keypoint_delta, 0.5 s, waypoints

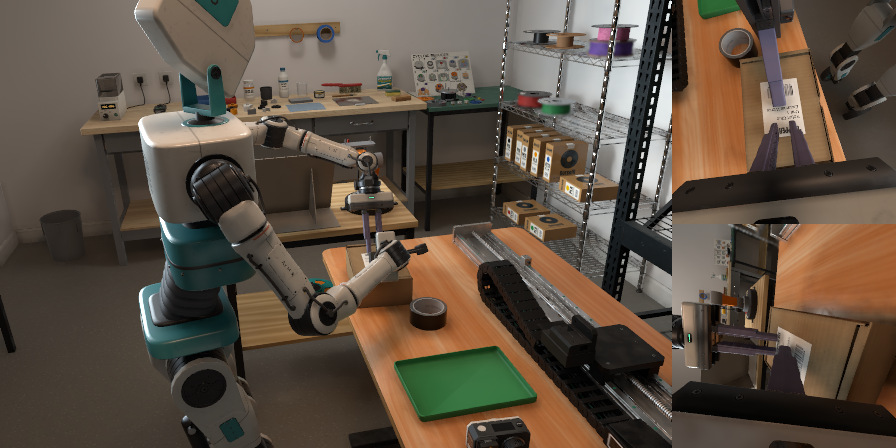R 98 728 1467, -9 46 88, 5 89 -46, 0. L 90 727 1524, 5 91 -42, -100 1 -10, 20. Base. Camera 825, -1 39 92, 100 3 0

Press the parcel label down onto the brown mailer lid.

R505504460499498502500506498 L500503500495500500503501502 B500500500
